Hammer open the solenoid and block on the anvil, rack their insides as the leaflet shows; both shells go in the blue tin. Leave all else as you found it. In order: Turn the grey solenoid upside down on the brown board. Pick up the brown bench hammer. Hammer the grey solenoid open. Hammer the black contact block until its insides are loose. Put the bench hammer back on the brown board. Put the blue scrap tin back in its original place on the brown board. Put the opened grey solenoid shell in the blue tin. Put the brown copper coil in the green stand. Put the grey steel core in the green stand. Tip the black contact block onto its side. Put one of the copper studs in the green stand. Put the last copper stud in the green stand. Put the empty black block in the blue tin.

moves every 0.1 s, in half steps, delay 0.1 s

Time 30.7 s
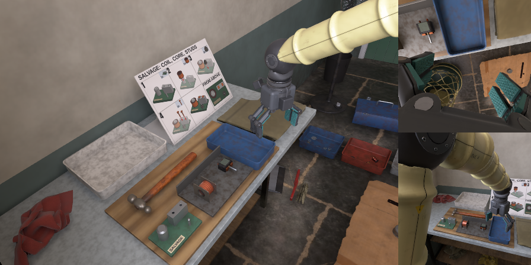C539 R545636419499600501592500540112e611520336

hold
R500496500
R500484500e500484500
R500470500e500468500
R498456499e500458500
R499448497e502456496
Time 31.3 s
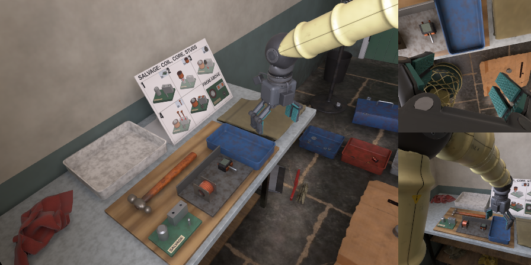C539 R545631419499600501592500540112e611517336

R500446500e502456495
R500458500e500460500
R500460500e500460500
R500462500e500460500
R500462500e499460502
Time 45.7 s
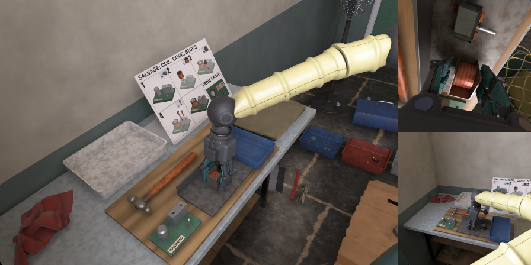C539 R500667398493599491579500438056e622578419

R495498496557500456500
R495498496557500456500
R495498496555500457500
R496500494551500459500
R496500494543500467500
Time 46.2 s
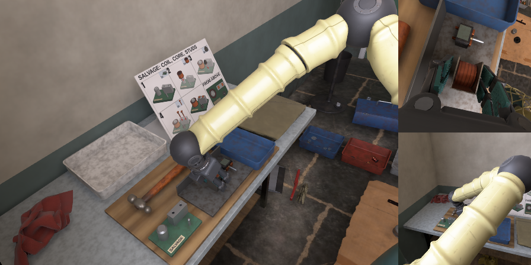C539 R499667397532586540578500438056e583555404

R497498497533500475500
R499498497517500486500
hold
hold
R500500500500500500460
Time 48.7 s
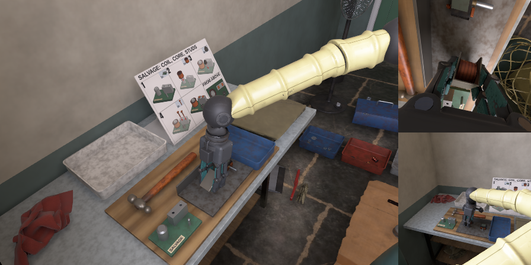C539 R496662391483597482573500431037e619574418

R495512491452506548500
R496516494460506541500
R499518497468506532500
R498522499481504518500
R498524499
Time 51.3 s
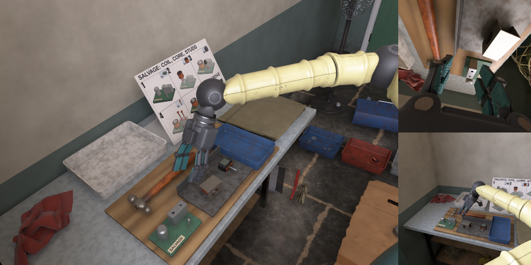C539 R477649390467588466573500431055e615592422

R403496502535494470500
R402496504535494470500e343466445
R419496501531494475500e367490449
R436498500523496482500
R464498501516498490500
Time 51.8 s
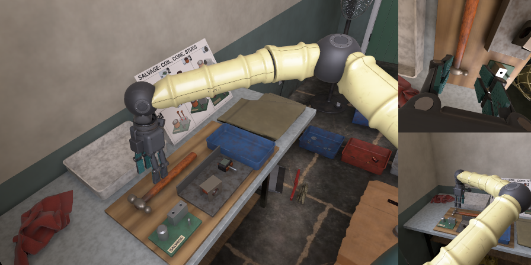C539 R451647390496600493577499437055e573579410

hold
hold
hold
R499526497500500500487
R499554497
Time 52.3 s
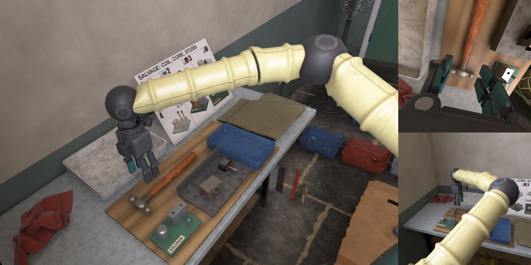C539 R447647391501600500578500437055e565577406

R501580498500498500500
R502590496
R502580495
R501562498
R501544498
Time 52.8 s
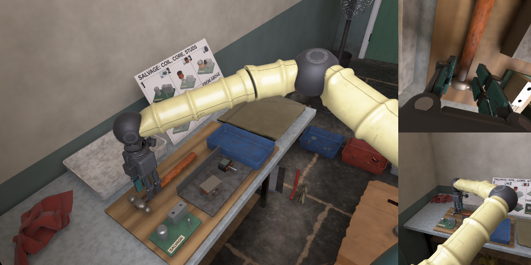C539 R447667390501600500578499438042e564587407

R501532498
R500516500500498500500
R500510500500498500500
hold
hold
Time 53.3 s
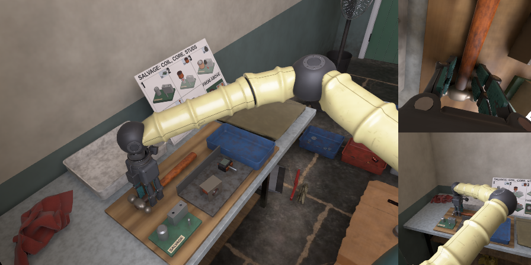C539 R447673390500600500579500438042e563590408

hold
R500510500500500500490
R500510500500500500490
R500510500500500500490
R498510499500500500490
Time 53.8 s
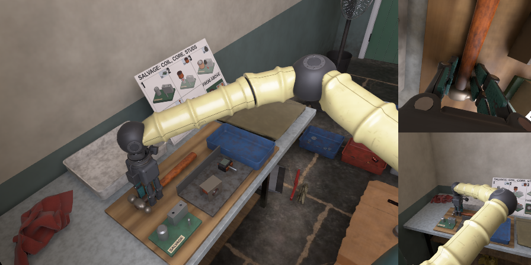C539 R447673390500600500579500438033e563590408

R498510499500500500490
R500510500500500500476
hold
hold
hold
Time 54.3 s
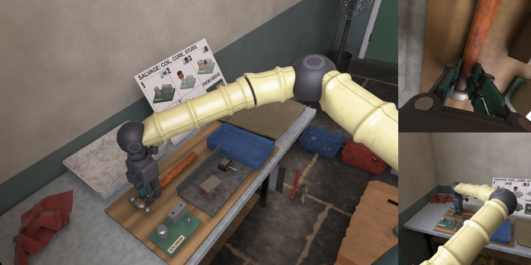C539 R447673390500600500579500438024e563590408

hold
R499504497514500489500
R495496496527500479500
R494490493537498471500
R494482493543498467500
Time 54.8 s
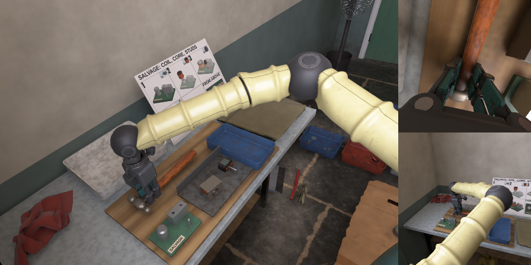C539 R447672389508599509579500438024e557586404

R494476493546500466500
R493470492546498466500
R496454494544490471500
R500432496539478476500
R509404500534460482500
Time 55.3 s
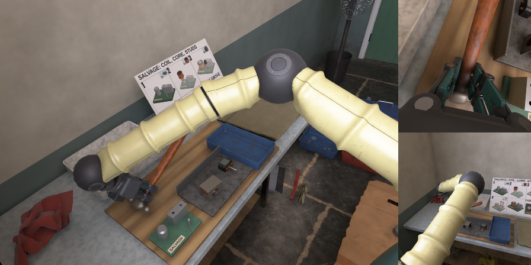C539 R445666388534581547581500441024e536574383

R517390501528448486500
R530402502526444492500
R541426501528444495500
R550444501530444496500
R557454499531446499500
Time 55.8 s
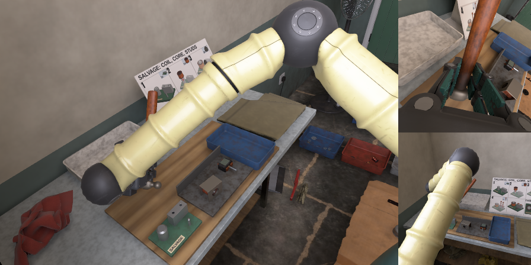C539 R451642388511560580599502485024e544547375

R569468498534448502500e571430497
R580480499537452506500e567442497
R590492499537454510500e559452496
R601502500538454513500e548466500
R605514501535458516500e533488510
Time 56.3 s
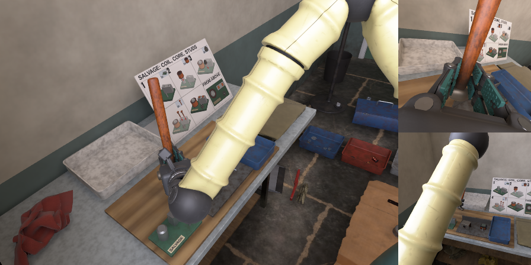C539 R471634388466529590594502535024e563529374

R601526504529464518500e517508521
R580526503522472514500e504518521
R554518502514482508500e497518516
R526508501507492503500e496512509
Re497506503
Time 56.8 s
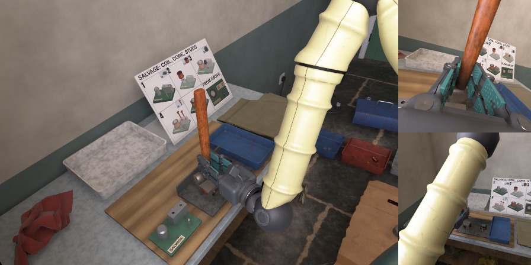C539 R494639389438502578578501562024e568529378

R500500500
hold
R500502500
R498516499
R499532497499500502500
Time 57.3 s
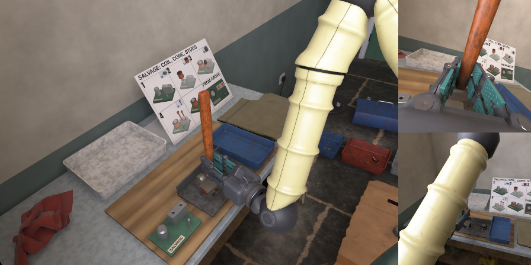C539 R496641389436500577577500564024e568530379

R499534497
R501526498
R501512498
hold
hold
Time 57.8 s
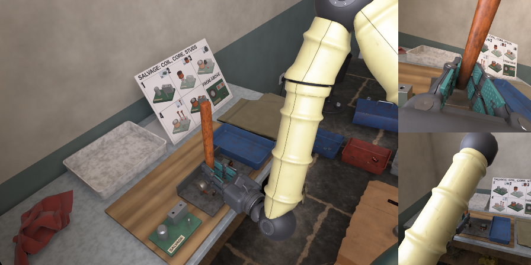C539 R496648388436500577577501564024e562537381

R495500502497480497522
R492500503495460491500
R491498505494448489500e546446477
R489498504492442488500e552446477
R490498502493438486500e565456492
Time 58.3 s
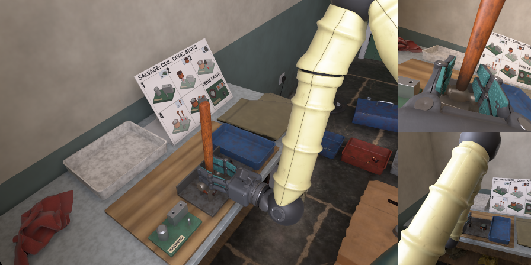C539 R495648389419505559559499581046e568530379

R495500502495438487500e572470506
R497500503495440487500e562480508
R498500499497440488500e510480483
R499502497500438489500e446482454
R498504495500436489500e431498458
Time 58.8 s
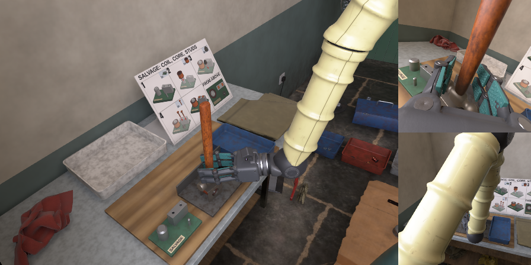C539 R493647390402516507507499600046e581522377

R499504493500432489500e454514486
R504504495501434492500e481522513
R505506498501444492500e494524524
R503504497501460494500
R501502498501480498500
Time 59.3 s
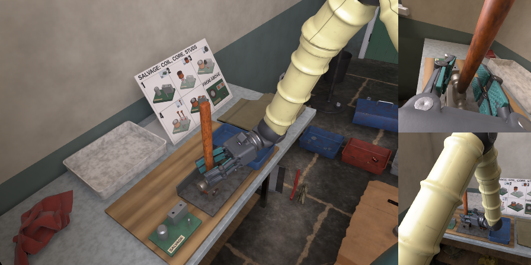C539 R493648388416525452450500587046e571525375

R499500497500494500500
R500498500
hold
R500500500500500500460
R500500500500500500460
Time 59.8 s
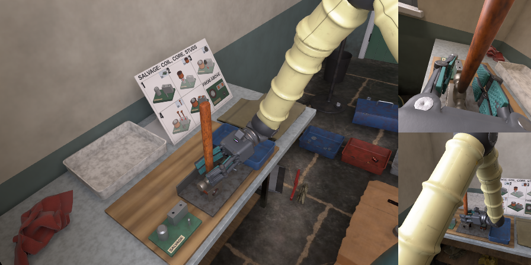C539 R493648388421526444442500582046e570526376

R500500500500500500460
R500500500500500500490
R501500498500500500491
R501500498500500500491
R500500500501500498491
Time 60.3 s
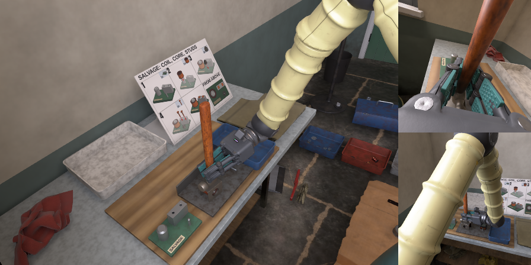C539 R493648388421525444442500582017e570526376

hold
hold
hold
hold
hold
R498456499
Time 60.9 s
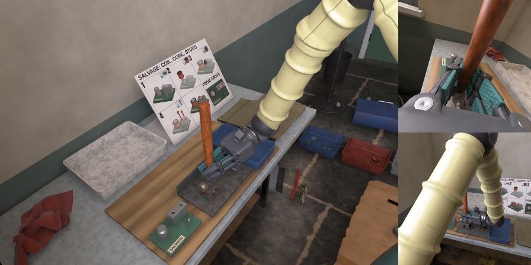C539 R493648388421526444442500582017e570526376

R498406499
R501350498500500500500
R500316500499502502500
R499298502
R497292501498500504500
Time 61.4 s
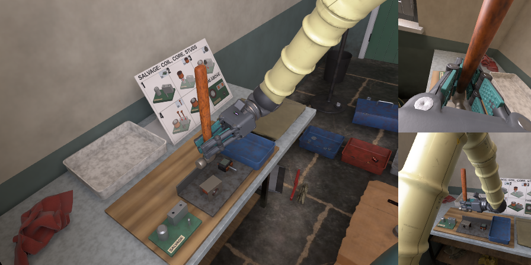C539 R493619388421526445443501582017e578508358

R497322501498500504500
R499374502
R498432504
hold
hold
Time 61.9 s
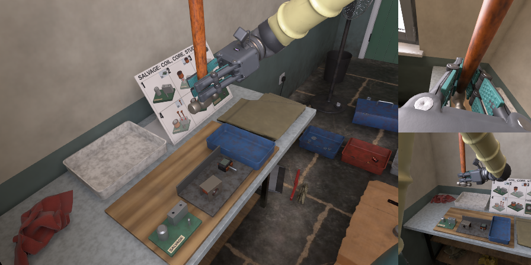C539 R493580388420526445444500583017e591494337

R501500498
R501498498
hold
R500534500500500500514
R500616500500500500511
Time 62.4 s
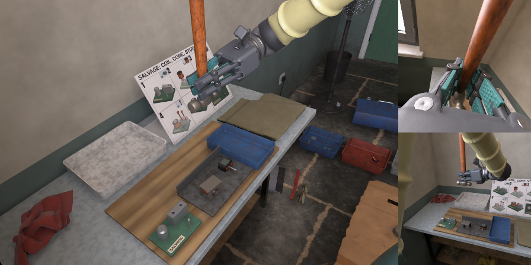C539 R493579388420525445444500583017e591494337

R499686502500498500500
R498710504500496500500
R503698499500490500500
R504682495501484498500
R503648497502482496500
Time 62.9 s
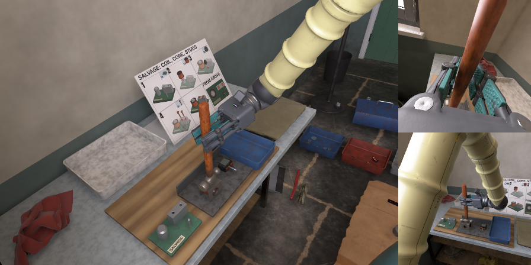C539 R493618389421524443441500581029e577512363

R503606499502482496500
R503556497503488499500
hold
hold
hold
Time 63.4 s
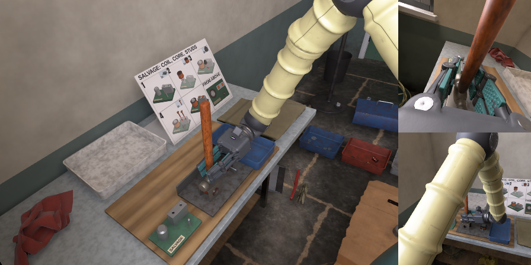C539 R494648388430525433431500572028e567530378

R498500499
hold
R500500500500500500471
hold
hold
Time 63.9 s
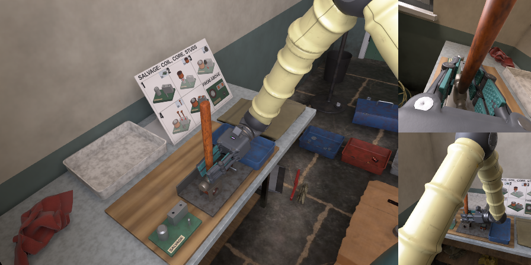C539 R494648388430525433431500572028e567529377

hold
hold
hold
R500454500
R498404499
R499352497501502498500
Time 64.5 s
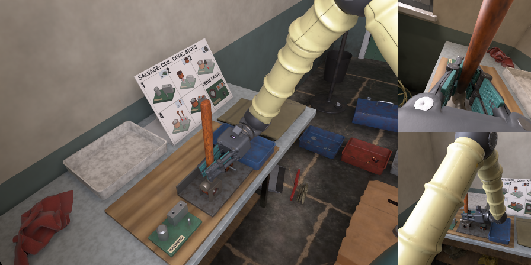C539 R494645389430525433431500572017e568527375

R497318497500506500500e562400405
R498298499499508502500
R498294499498506504500
R496324498499506502500
R496376498499504502500
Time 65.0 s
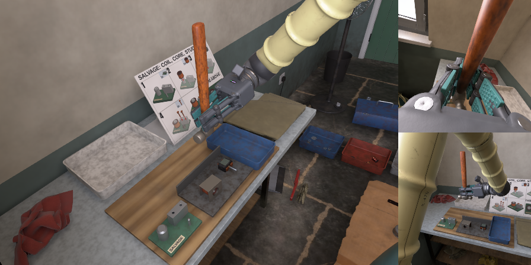C539 R493596388427526437435501576017e584501349

R497432501
R499476502
hold
hold
R500590500500500500514
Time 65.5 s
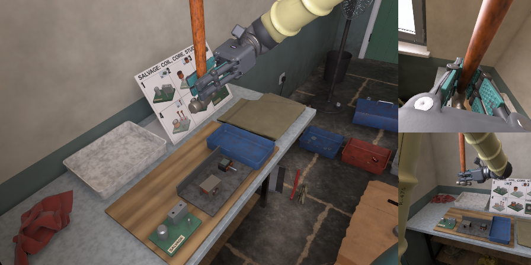C539 R493579388426525438436500577017e589496340

R502684501500500500511
R498724504498498499500
R502710501501490498500
R506690496503484499500
R504656500503482499500
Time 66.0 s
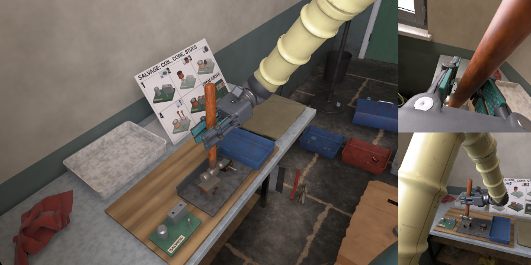C539 R493622388428524435433501575028e575513363

R504618502501480498500
R502566501501484498500
R501524498
hold
hold
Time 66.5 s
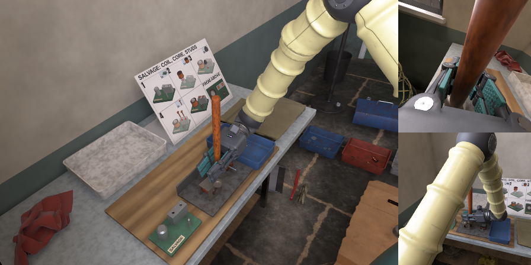C539 R494648388438524426423500564028e565532378

hold
R500500500
R504500502501498498500
R512500512501492498500
R521498522500488500500
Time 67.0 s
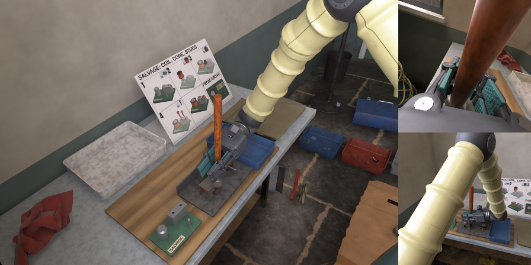C539 R494648389438525426423501564028e564532378

R525500527499486502500
R524500524500486500500
R514500513500490500500
Re506504507
hold
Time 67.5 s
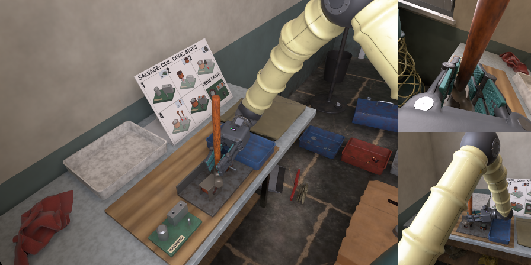C539 R500648394447525419417500555028e565535381

hold
hold
R500500500500500500471
hold
hold
